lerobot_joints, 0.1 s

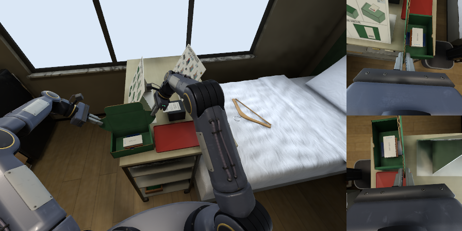R joints -23 58 -29 60 38 70 -100, 612 -21 160, -2 52 -86, 100 4 -1, 7. L joints 23 50 14 56 9 78 -105, 602 253 160, 2 -65 -76, -100 -3 0, 7. Torso joints 534. Base. Head -12 47. Camera 52 -15 728, 67 -14 -73, -21 -98 0
{"right_j1.pos": -22.5, "right_j2.pos": 58.2, "right_j3.pos": -28.6, "right_j4.pos": 59.6, "right_j5.pos": 37.7, "right_j6.pos": 70.2, "right_j7.pos": -99.9, "right_grip.pos": 7, "left_j1.pos": 23.2, "left_j2.pos": 50.5, "left_j3.pos": 14.1, "left_j4.pos": 56.5, "left_j5.pos": 9.3, "left_j6.pos": 77.7, "left_j7.pos": -104.6, "left_grip.pos": 7, "t1.pos": 534.3, "forward.pos": 0.0, "left.pos": 0.0, "turn_left.pos": 0.0, "pan.pos": -12.0, "tilt.pos": 47.0}

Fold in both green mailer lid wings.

{"right_j1.pos": -22.5, "right_j2.pos": 58.2, "right_j3.pos": -28.6, "right_j4.pos": 59.6, "right_j5.pos": 37.7, "right_j6.pos": 70.2, "right_j7.pos": -99.9, "right_grip.pos": 0, "left_j1.pos": 23.3, "left_j2.pos": 50.5, "left_j3.pos": 14.1, "left_j4.pos": 56.5, "left_j5.pos": 9.3, "left_j6.pos": 77.7, "left_j7.pos": -104.6, "left_grip.pos": 0, "t1.pos": 534.3, "forward.pos": 0.0, "left.pos": -0.2, "turn_left.pos": 0.0, "pan.pos": -12.1, "tilt.pos": 47.0}
